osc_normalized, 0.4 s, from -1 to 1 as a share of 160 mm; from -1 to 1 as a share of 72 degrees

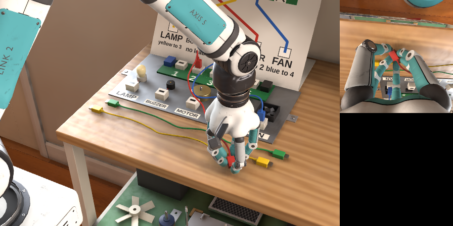R 466 -251 848, 0 1 -100, 76 64 0, 30, tips 0 -32 146, 14 -4 150, 10 15 146, -11 15 147, -15 -5 150. Base. Camera -264 -532 1583, 68 39 -62, 47 -88 -4

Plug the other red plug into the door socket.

[0.260, 0.097, 0.282, 0.011, -0.024, -0.146, 0.63, 0.000, 0.000, 0.000, 0.006, -0.002, 0.002, 0.000, 0.000, 0.000, 0.000, 0.000, 0.000, 0.000, 0.007, -0.001, 0.000, 0.000, 0.000]
